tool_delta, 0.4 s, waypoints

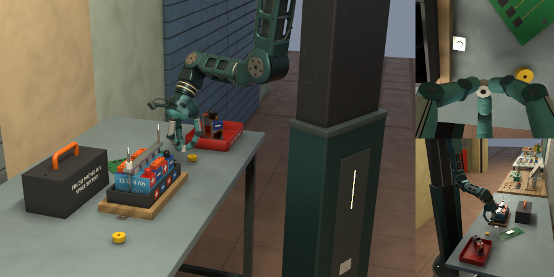R -73 590 1537, 0 100 0, 65 0 76, 13, tips 0 -16 152, 12 7 151, -13 8 152. Base. Camera 1450, 0 35 94, 100 0 0

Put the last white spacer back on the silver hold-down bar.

R499445378500500511487t500505498i493497497m507497497 B500500500
